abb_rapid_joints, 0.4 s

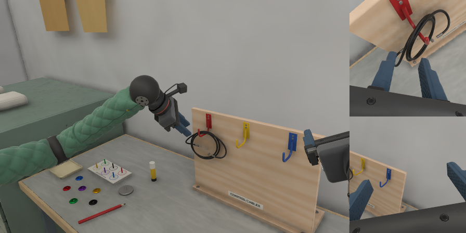R joints 40 34 7 125 -117 72 -20, 746 -338 1313, 84 54 -7, 53 -76 38, 110. L joints 67 39 -47 116 -132 98 13, 819 162 1138, 65 -7 -76, -54 -75 -39, 34. Torso joints 640. Camera 281 -494 1508, 56 75 -36, 78 -62 -7
T_ROB_R: MoveAbsJ [40.5,34.1,6.7,124.5,-117.3,72.2,-20.2], vmax, fine, tool0;
T_ROB_R: g_MoveTo 110.0;
T_ROB_L: MoveAbsJ [66.8,38.8,-47.2,115.9,-131.8,98.4,12.7], vmax, fine, tool0;
T_ROB_L: g_MoveTo 34.2;
Set_torso [640.4];

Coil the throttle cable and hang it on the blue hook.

T_ROB_R: MoveAbsJ [40.5,34.0,6.5,124.6,-117.3,72.1,-20.2], vmax, fine, tool0;
T_ROB_L: MoveAbsJ [66.2,38.7,-47.7,115.1,-132.6,97.2,12.3], vmax, fine, tool0;
